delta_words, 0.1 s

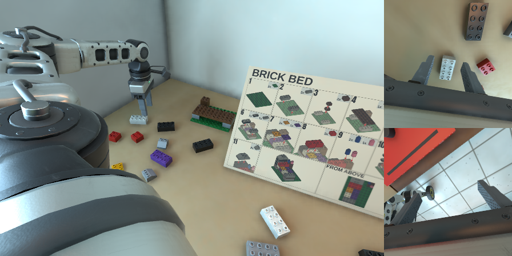R 583 285 -320, 0 100 0, 58 0 -81, 110. L -170 402 592, 0 100 0, -11 0 -99, 54. Base. Head 54 40. Camera 469, 0 65 76, 100 0 0

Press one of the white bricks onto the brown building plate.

R right 0 L left 33 down 12 near 2 ccw 2 B500500500
